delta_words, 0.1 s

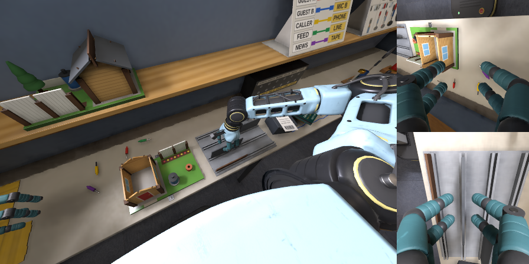R 128 535 315, 0 100 0, -44 0 90, 25, tips 18 -21 131, 19 21 131, -19 21 131, -19 -21 131. L -456 410 30, 45 87 22, -78 50 -38, 49, tips 19 33 131, 19 -33 131, -19 -33 131, -19 33 131. Base. Head -26 54. Camera 1412, 0 81 58, 100 0 0

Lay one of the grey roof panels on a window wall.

R down 7 away 1 close 7t500506500i500496500m500495500r500505500 L open 1t500500500i500500500r500500500 B500500500
